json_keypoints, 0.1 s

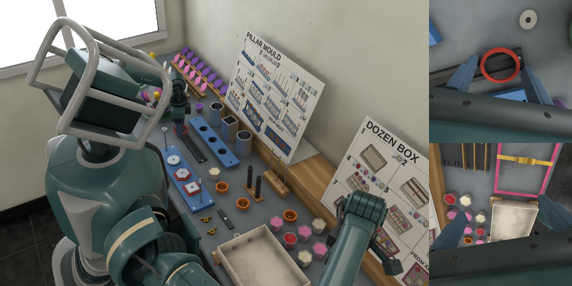R 395 -387 232, 0 0 -100, -94 -34 0, 110. L 395 462 24, 0 0 -100, 50 87 0, 68. Base. Camera -45 -651 992, 35 66 -66, 88 -48 -1
{"right": {"points": [394.5, -386.8, 351.7, 455.9, -364.8, 231.8, 333.7, -409.2, 231.7]}, "left": {"points": [395.0, 461.8, 144.0, 416.9, 499.8, 24.0, 372.9, 423.9, 24.0]}, "base": [0.0, 0.0, 0.000]}

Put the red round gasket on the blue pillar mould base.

{"left": {"points": [394.8, 461.7, 143.9, 406.7, 482.5, 23.9, 382.8, 441.1, 23.9]}, "base": [-0.1, 0.1, 0.000]}
